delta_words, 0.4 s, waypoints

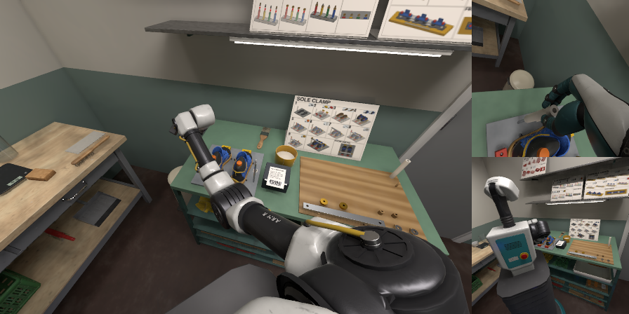R -184 516 591, 0 100 1, -57 0 82, 11, tips 15 33 124, 24 57 125, 7 61 124, -10 43 56, -22 42 51. Base. Head -30 45. Camera 710, 0 71 71, 100 0 0

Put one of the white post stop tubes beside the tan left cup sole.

R down 5 near 1 tipleft 1 close 11t502513496i499495498m500493497r500500500l500500500 B500500500 E501500
